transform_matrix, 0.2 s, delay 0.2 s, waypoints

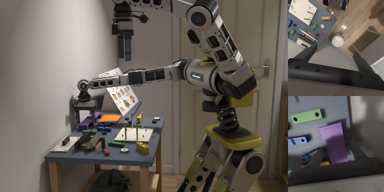R 562 -455 37, 0 0 -100, 91 -42 0, 76. L 439 80 433, 0 0 -100, 0 100 0, 110. Base. Camera 653 1114 511, -26 -94 -21, -96 27 -2
right matrix: 0.418 0.909 0.000 0.562 0.909 -0.418 0.000 -0.455 0.000 0.000 -1.000 0.037; gripper: 0.076
left matrix: -1.000 0.000 0.001 0.439 0.000 1.000 0.000 0.080 -0.001 0.000 -1.000 0.433; gripper: 0.110
base: 0.000 0.000 0.000

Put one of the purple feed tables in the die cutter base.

right matrix: 0.409 0.913 0.002 0.563 0.913 -0.409 0.000 -0.455 0.001 0.002 -1.000 0.038; gripper: 0.036
